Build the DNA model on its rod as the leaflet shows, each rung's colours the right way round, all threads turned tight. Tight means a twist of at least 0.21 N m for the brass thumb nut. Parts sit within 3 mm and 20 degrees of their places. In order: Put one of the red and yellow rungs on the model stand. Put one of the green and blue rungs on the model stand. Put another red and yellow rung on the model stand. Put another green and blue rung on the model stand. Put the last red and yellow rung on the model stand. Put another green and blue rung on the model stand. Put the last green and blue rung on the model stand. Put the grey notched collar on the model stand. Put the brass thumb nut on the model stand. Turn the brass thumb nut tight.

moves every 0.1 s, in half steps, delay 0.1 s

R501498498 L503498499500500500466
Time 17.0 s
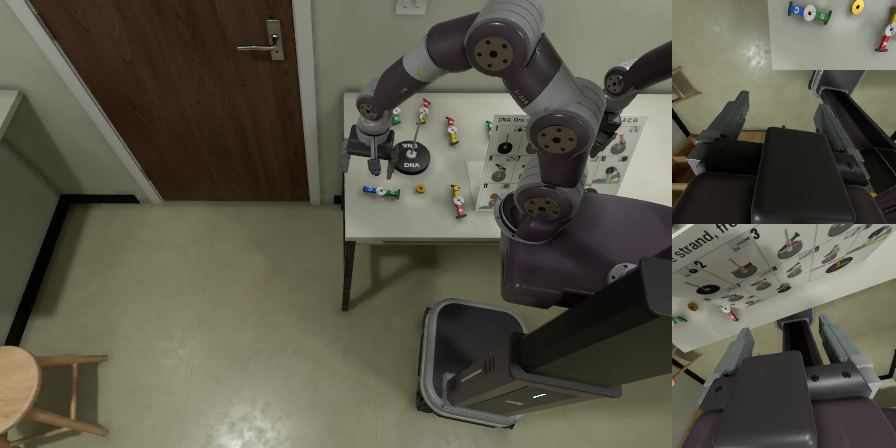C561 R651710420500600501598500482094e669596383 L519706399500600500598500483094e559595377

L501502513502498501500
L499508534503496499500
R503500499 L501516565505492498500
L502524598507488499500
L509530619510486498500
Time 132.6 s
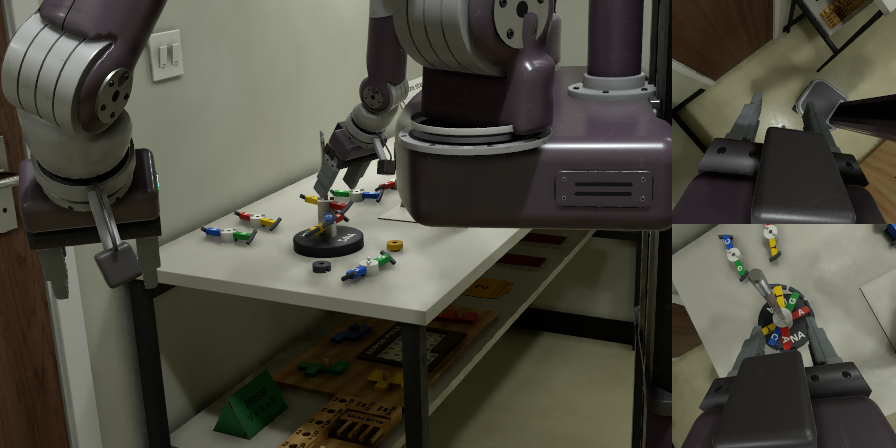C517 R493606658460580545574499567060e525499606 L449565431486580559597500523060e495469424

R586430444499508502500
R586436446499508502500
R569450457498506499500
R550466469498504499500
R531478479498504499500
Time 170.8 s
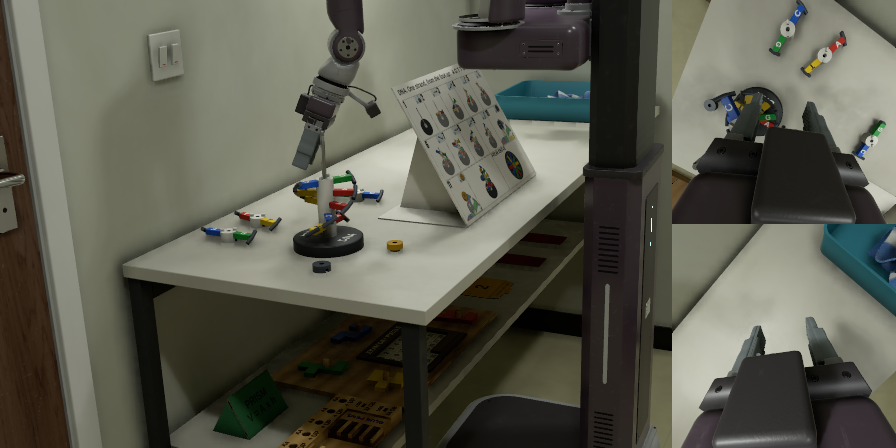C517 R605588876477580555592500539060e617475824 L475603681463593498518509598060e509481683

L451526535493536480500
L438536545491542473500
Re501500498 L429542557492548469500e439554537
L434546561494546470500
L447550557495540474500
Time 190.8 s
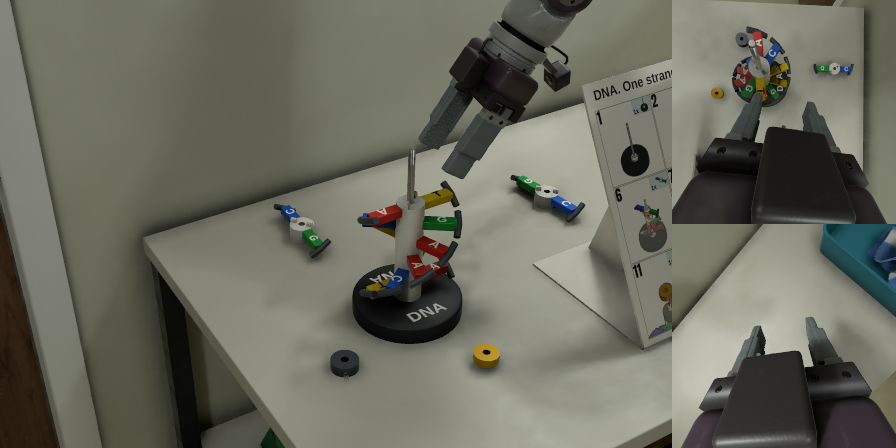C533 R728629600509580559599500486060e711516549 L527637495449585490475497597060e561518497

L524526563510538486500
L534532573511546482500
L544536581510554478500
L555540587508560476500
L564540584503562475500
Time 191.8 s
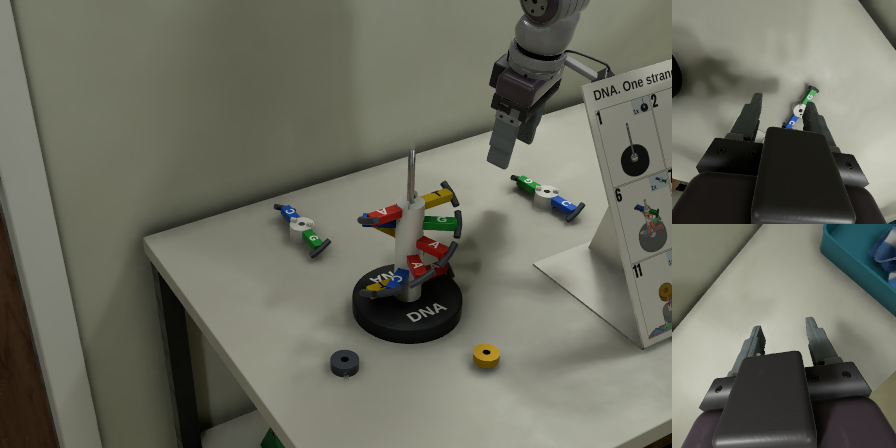C533 R728629600509580559599500486060e711516549 L557656532493599513565495576060e569531510

L563536523478542492500
L545534514485530495500
L527530503491518496500
L512524498495508497500
L504516497
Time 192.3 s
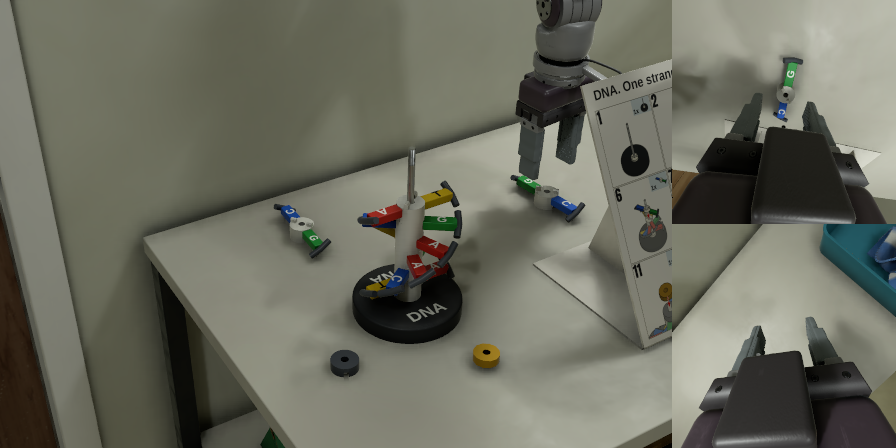C533 R728629600509580559599500486060e711516549 L568665535499600500582500558060e574540517

L502510498
L502506498
hold
hold
hold
hold
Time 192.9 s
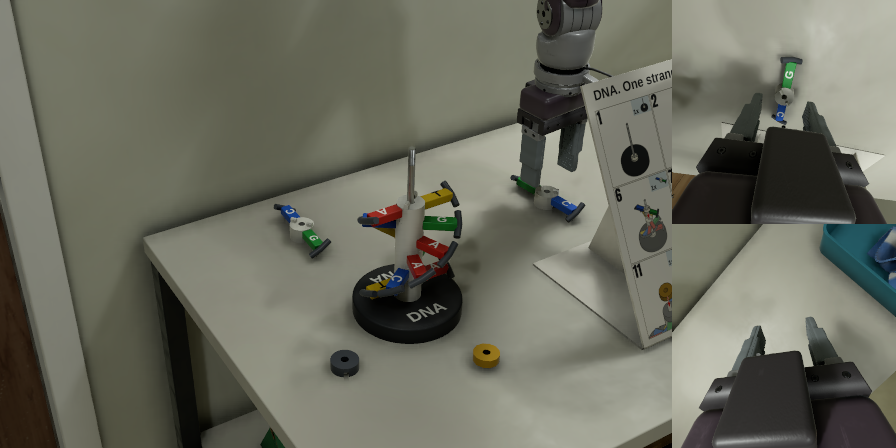C533 R728629600509580559599500486060e711516549 L568667535500600500581500558060e575542517

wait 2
L500516498
L500532498
L500538498
L500536498
L500530498
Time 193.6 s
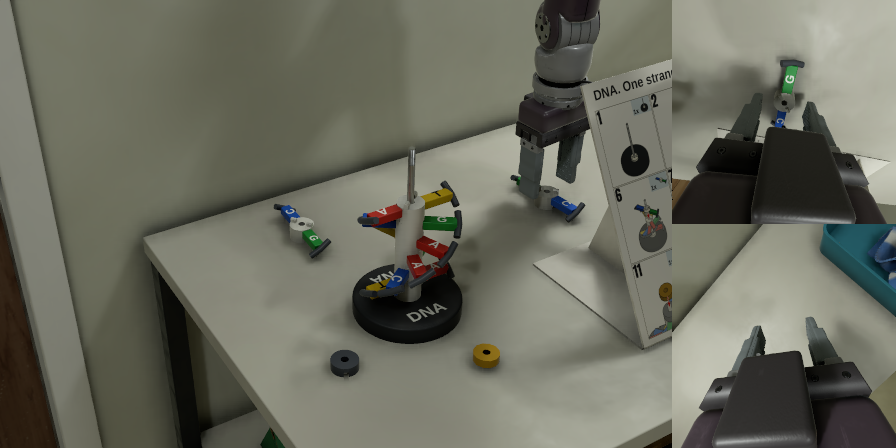C533 R728629600509580559599500486060e711516549 L568673535500600500581500558060e574549519

L500520498
hold
L500502498
hold
hold
hold
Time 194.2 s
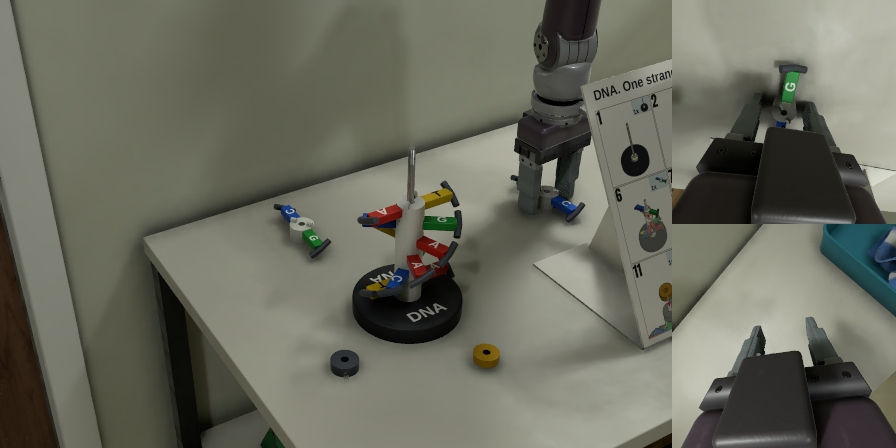C533 R728629600509580559599500486060e711516549 L568677535500600500581500558060e574552519

hold
L500498498500502500460
L500498498500502500460
L500498498500500500460
L500498498500500500469
L500496498
L498482498
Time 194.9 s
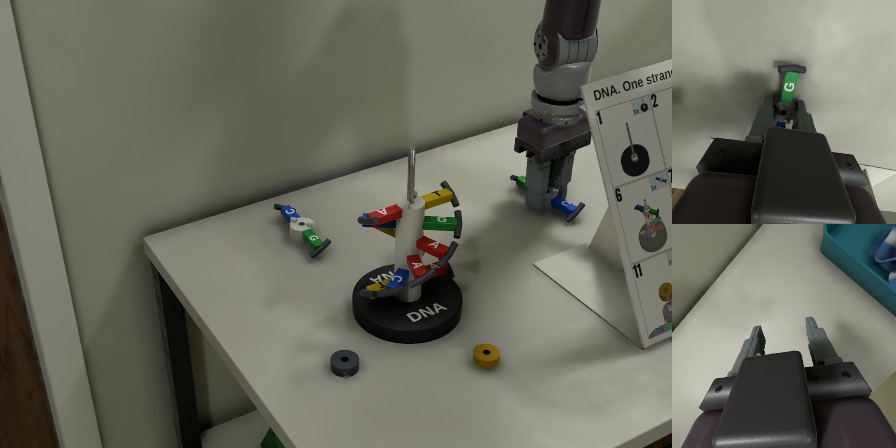C533 R728629600509580559599500486060e711516549 L568677535500600500582500557031e574552519

L491464498
L479440494500506498500
L461422489498514498500
L441414480496524499500
L428412473493530497500
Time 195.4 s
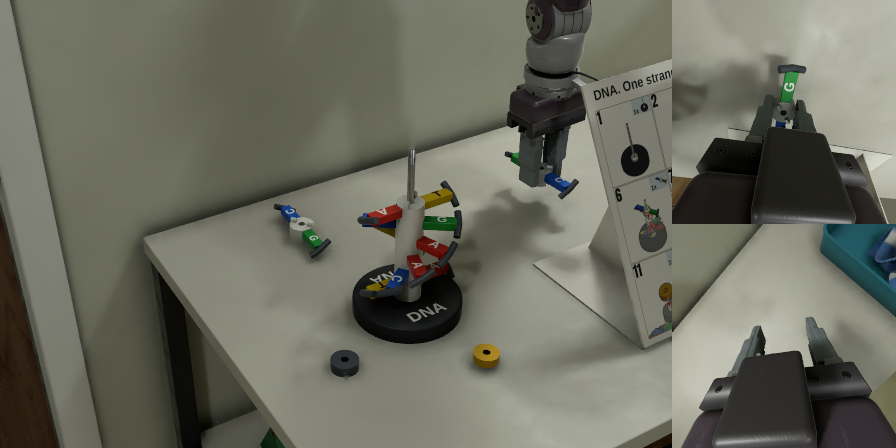C533 R728629600509580559599500486060e711516549 L563663534500600500586500551031e569537514

L418416464495532497500
L413422459495534497500
L410426456498536498500
L410430452498538498500
L409436446502540500500
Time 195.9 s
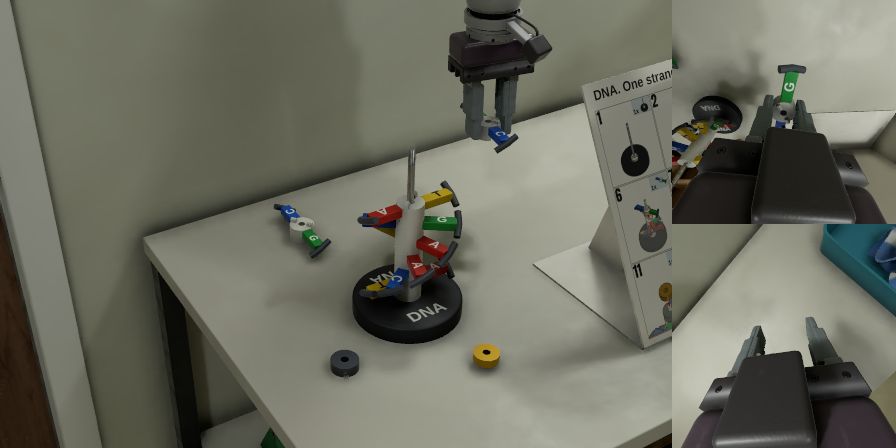C533 R728629600509580559599500486060e711516549 L543644526503600497597498526031e559523503

L408444442504540501500
L406452434505540503500
L411456425503538506500
L423458415503536506500
L436454406501536504500
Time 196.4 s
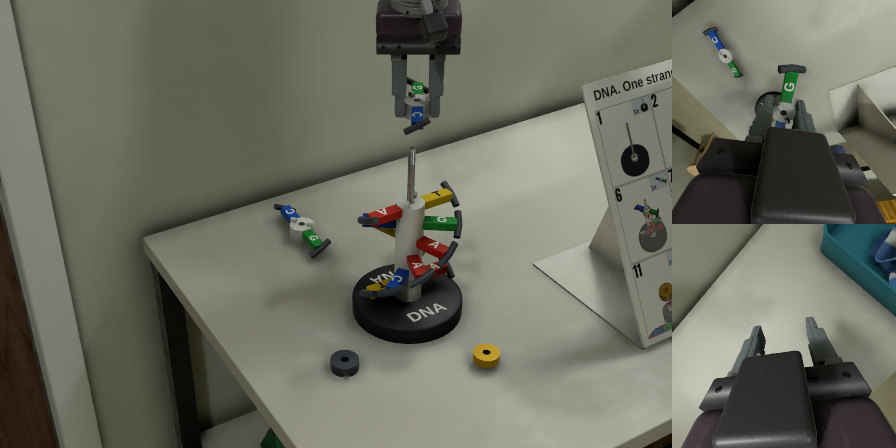C533 R728629600509580559599500486060e711516549 L517628508500600501599500487031e549512484

L453454409498532502500
L470460414498526500500
L485472430498520500500
L492482447498514500500
L497494462498510498500
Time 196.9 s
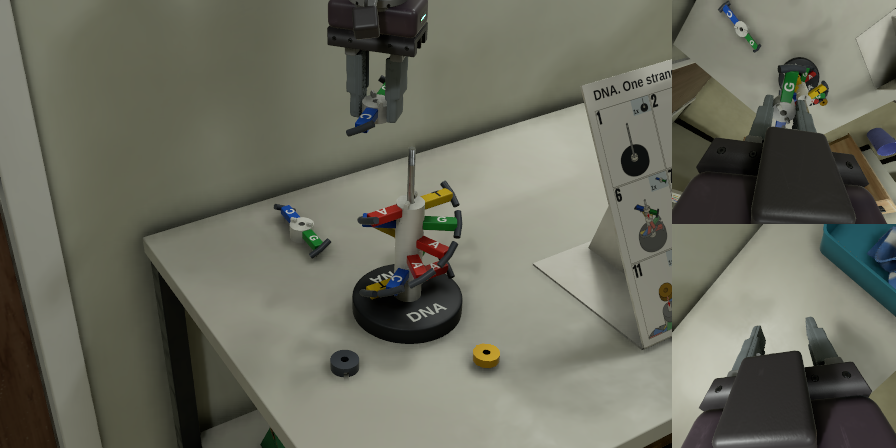C533 R728629600509580559599500486060e711516549 L508619487499600501593501463031e548506471

L497504474498506498500
L497508486
L499508494
hold
hold
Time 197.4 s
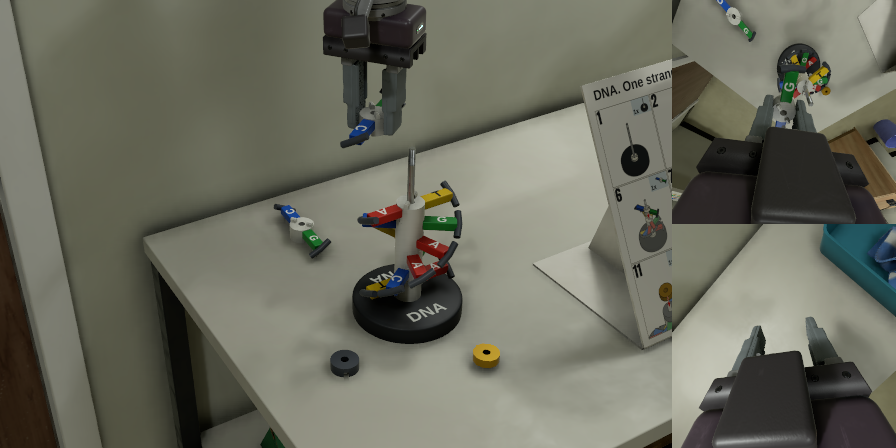C533 R728629600509580559599500486060e711516549 L507620482500600500592500460031e547507470

hold
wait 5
L504500497
L507500495500502502500
L509500494
L511500494
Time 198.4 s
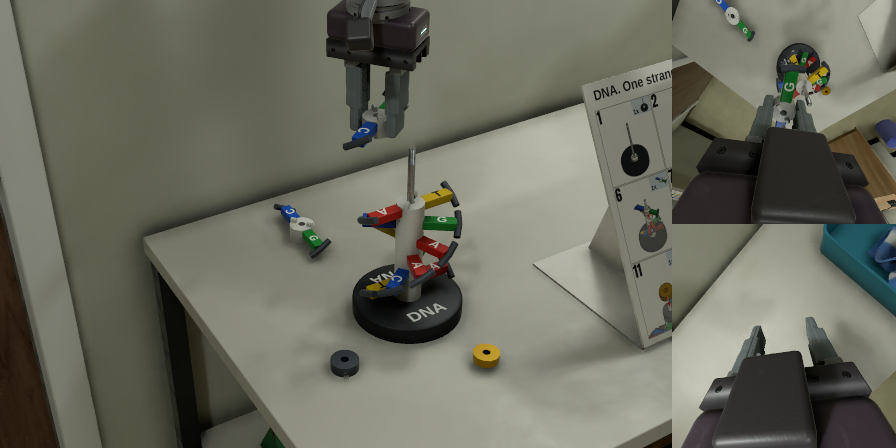C533 R728629600509580559599500486060e711516549 L508620482499600500591501459031e548506470

L511502494
L511502494502498502500
L509500494
L511500492500500502500
L511500492
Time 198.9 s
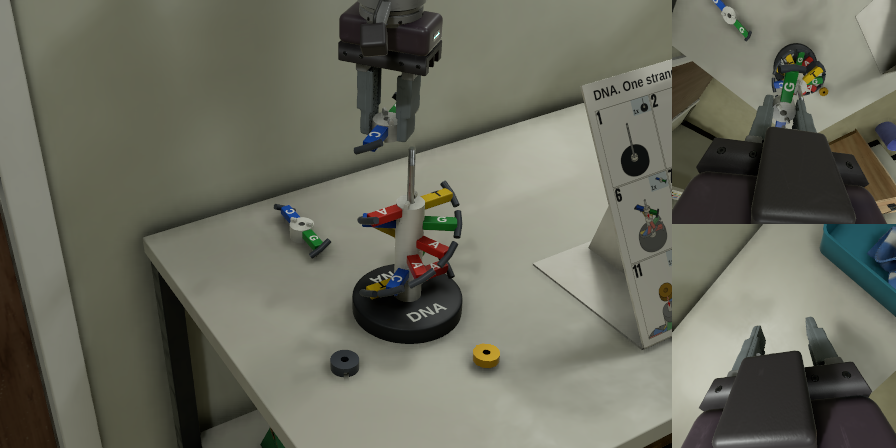C533 R728629600509580559599500486060e711516549 L511621480498600501591502460031e549506469

L511500494
L509500494500500502500
L509502494
L511502494
L511500494502500502500
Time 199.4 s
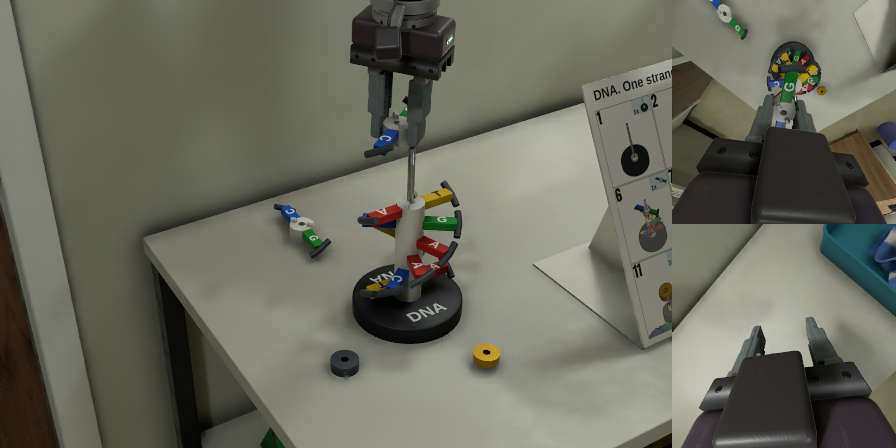C533 R728629600509580559599500486060e711516549 L514621479497600501591503459031e551505468

L509500494
L509500492
L511502492
L509502494500500502500
L507504497
